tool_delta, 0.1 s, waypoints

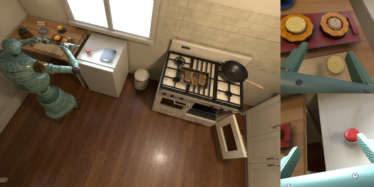R -743 1398 1330, 20 65 74, 97 -1 -26, 110. L -1073 1486 1478, 47 64 60, 79 0 -62, 74. Base. Camera 2474, 4 90 44, 100 -4 0

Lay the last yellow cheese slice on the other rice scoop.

R500500499500500500500 L470539487494501506500 B501500500
